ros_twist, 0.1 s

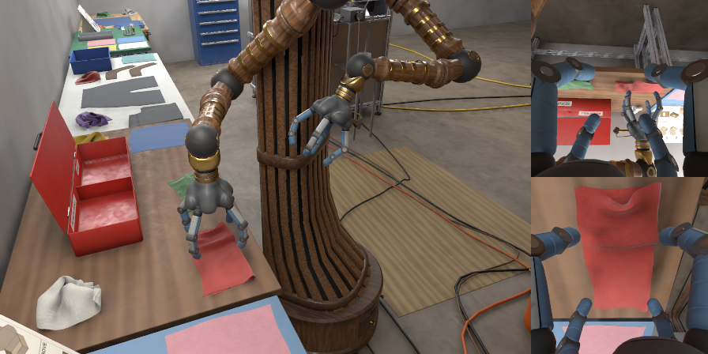R -90 -633 919, 0 -1 -100, 100 3 0, 148, tips 0 -83 179, 83 0 179, 0 84 179, -83 0 179. L 57 -294 1049, -36 -45 -82, 91 1 -41, 100, tips 0 60 179, 60 0 179, 0 -59 179, -60 0 179. Base. Camera 443 -1317 1599, -41 76 -51, 89 45 -3

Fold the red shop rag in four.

right_twist: {linear: {x: 0.011, y: -0.007, z: -0.016}, angular: {x: 0.00, y: 0.00, z: 0.00}}
right_gripper: {position: 0.139}
right_thumb: {thumb_x: 0.000, thumb_y: 0.014, thumb_z: 0.000}
right_index: {index_x: -0.017, index_y: 0.000, index_z: 0.000}
right_middle: {middle_x: 0.000, middle_y: -0.015, middle_z: 0.000}
right_ring: {ring_x: 0.017, ring_y: 0.000, ring_z: 0.000}
left_twist: {linear: {x: 0.000, y: 0.000, z: 0.000}, angular: {x: 0.00, y: 0.00, z: 0.00}}
left_gripper: {position: 0.100}
left_thumb: {thumb_x: 0.000, thumb_y: 0.000, thumb_z: 0.000}
left_index: {index_x: 0.000, index_y: 0.000, index_z: 0.000}
left_middle: {middle_x: 0.000, middle_y: 0.000, middle_z: 0.000}
left_ring: {ring_x: 0.000, ring_y: 0.000, ring_z: 0.000}
cmd_vel: {linear: {x: 0.000, y: 0.000}, angular: {z: 0.00}}
